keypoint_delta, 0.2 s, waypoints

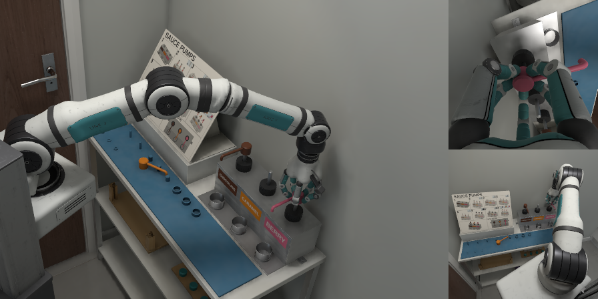R 316 1115 1151, 0 100 0, -80 0 61, 26, tips 0 -21 145, 20 -6 145, 12 17 145, -12 18 145, -20 -7 145. Base. Camera 1330, 6 64 77, 100 -9 0

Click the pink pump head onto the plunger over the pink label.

R503498502483499505507499487t500528481i462513468m476467468r524467467l539513467 B500500500
